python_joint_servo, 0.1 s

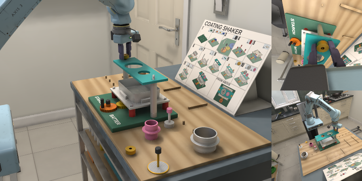R joints -4 41 23 84 -36 68 -103, 609 182 1041, 0 0 -100, 90 43 0, 29. Torso joints 579. Camera 201 -891 1367, 36 85 -38, 92 -40 -2
arm.servo_j([-0.078, 0.717, 0.401, 1.473, -0.633, 1.185, -1.791])
arm.gripper.move(0.029)
torso.move(0.579)

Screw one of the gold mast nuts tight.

arm.servo_j([-0.154, 0.703, 0.295, 1.467, -0.548, 1.175, -1.372])
arm.gripper.move(0.000)
